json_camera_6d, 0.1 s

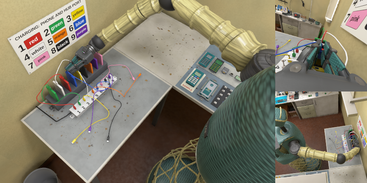R -370 -120 1152, -62 73 -29, -78 -56 28, 11. Camera 1117, 7 -53 -84
{"arm": {"position": [-0.370, -0.120, 1.152], "rotation": [-0.039, -0.399, -0.916, -0.783, -0.557, 0.276], "gripper": 0.011}}

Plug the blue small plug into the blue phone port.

{"arm": {"position": [-0.370, -0.116, 1.162], "rotation": [-0.048, -0.388, -0.920, -0.781, -0.559, 0.276], "gripper": 0.002}}
